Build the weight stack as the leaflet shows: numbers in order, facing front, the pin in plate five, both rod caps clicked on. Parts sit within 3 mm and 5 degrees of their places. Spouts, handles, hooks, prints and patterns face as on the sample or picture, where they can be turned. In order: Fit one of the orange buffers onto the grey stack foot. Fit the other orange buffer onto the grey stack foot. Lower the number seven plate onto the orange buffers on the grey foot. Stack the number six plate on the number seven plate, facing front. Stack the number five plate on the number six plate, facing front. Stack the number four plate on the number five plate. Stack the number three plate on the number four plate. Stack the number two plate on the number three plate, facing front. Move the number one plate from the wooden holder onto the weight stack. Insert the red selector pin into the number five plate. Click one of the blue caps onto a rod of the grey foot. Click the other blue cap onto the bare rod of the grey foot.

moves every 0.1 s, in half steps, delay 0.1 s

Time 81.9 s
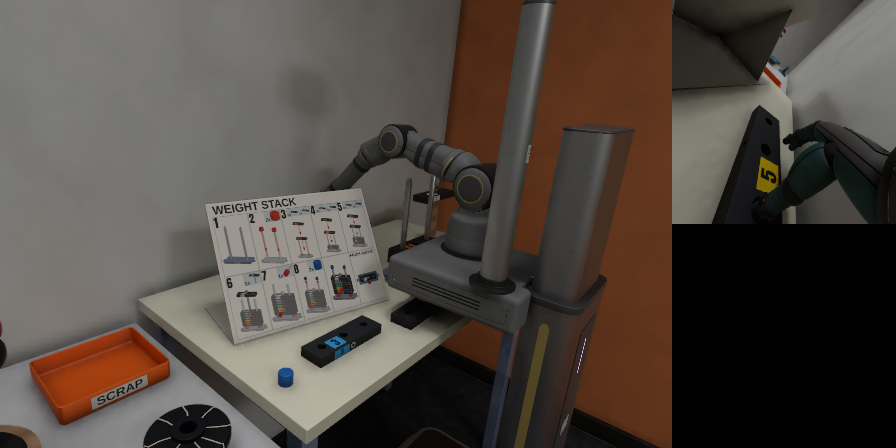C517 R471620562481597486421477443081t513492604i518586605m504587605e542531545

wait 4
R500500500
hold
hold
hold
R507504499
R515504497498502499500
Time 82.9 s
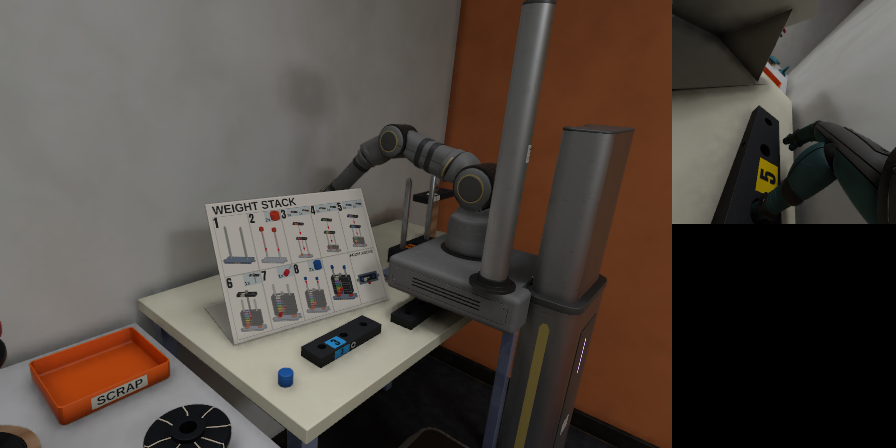C517 R470620562481597487421477443081t513492604i518586605m504587605e542531545

R525504491
R532502485
R546502481
R558504476t507496500
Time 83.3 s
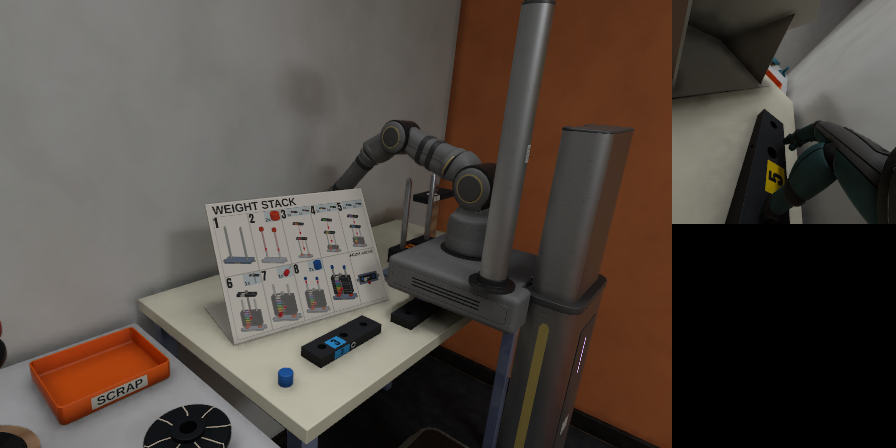C517 R474620561481597486421476443078t506496604i518586605m504587605e544528546

R566504473t510494500
R568502470t511491499
R569502471t513490498
R569504471t514488497
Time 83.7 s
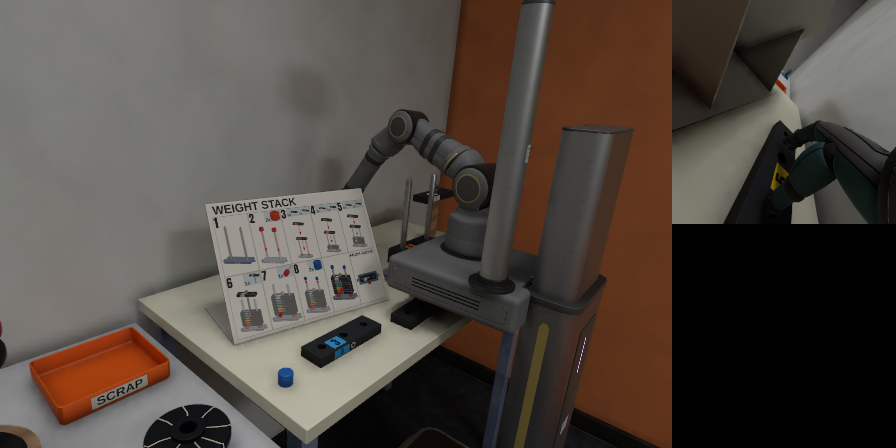C517 R484620556481597486421476443075t506499605i518586605m504587605e548522546

R568504474t514487497
R564504477t514485496
R552504482t513485495
R540502487t512485495
